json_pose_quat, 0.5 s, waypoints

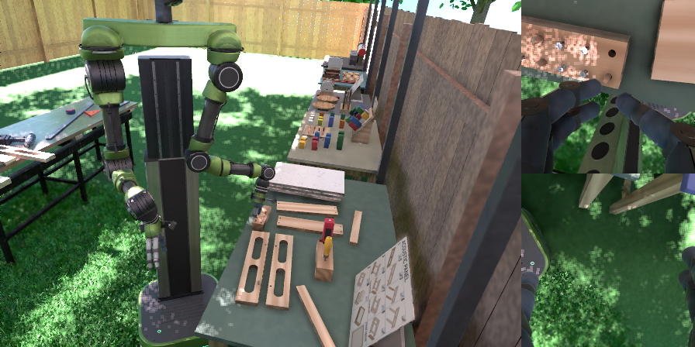R 424 -93 989, 33 9 -94, 92 -27 29, 126, tips 0 -75 146, 12 74 147, -12 74 147. L 75 390 878, -26 0 -97, 84 -49 -22, 13, tips 0 16 145, 12 -14 147, -12 -14 147. Base. Camera 1468 -78 1867, -84 29 -46, 30 95 6
{"right": {"position": [0.424, -0.093, 0.989], "rotation": [0.064, 0.781, 0.599, 0.162], "gripper": 0.126, "thumb": [0.000, -0.075, 0.146], "index": [0.012, 0.074, 0.147], "middle": [-0.012, 0.074, 0.147]}, "left": {"position": [0.075, 0.390, 0.878], "rotation": [0.063, -0.856, -0.501, 0.113], "gripper": 0.013, "thumb": [0.000, 0.016, 0.145], "index": [0.012, -0.014, 0.147], "middle": [-0.012, -0.014, 0.147]}, "base": [0.000, 0.000, 0.000]}

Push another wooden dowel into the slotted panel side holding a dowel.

{"right": {"rotation": [0.065, 0.781, 0.601, 0.159]}, "left": {"position": [0.069, 0.389, 0.859], "rotation": [0.060, -0.854, -0.504, 0.114], "index": [0.012, -0.015, 0.147], "middle": [-0.012, -0.015, 0.147]}}
